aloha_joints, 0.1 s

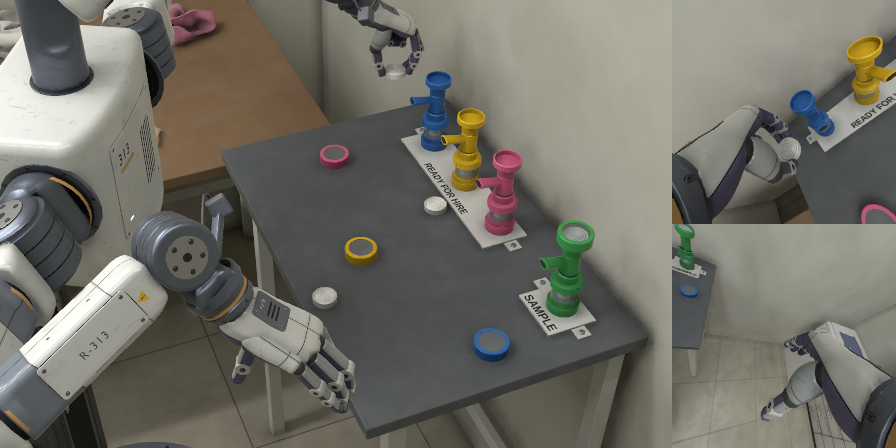R joints 114 88 -83 135 85 -86 47, 400 -330 319, 0 0 -100, 100 0 0, 96, tips 15 -12 123, 21 106 124, 4 106 125, -13 107 122, -28 104 102. L joints 100 104 -104 109 65 -55 37, 431 578 152, 0 0 -100, -91 -41 0, 34, tips 16 -21 124, 24 -70 126, 6 -69 125, -10 -40 61, -21 -39 54. Torso joints 739. Base. Camera 561 -1046 1186, -11 74 -66, 99 14 -1
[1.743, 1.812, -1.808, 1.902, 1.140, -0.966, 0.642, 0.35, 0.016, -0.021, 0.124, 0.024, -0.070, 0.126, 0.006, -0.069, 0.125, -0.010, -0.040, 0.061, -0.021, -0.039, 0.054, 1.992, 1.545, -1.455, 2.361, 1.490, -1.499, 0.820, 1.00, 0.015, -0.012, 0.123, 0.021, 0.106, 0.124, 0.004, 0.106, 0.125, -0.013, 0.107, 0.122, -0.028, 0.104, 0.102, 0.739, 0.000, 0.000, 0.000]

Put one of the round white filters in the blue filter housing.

[1.802, 1.703, -1.770, 1.830, 1.228, -1.045, 0.562, 0.20, 0.017, -0.033, 0.122, 0.023, -0.062, 0.124, 0.006, -0.064, 0.124, -0.010, -0.040, 0.058, -0.021, -0.039, 0.053, 1.988, 1.545, -1.459, 2.362, 1.484, -1.494, 0.820, 1.00, 0.015, -0.012, 0.123, 0.021, 0.106, 0.124, 0.004, 0.106, 0.125, -0.013, 0.107, 0.122, -0.028, 0.104, 0.102, 0.741, 0.000, 0.000, 0.000]
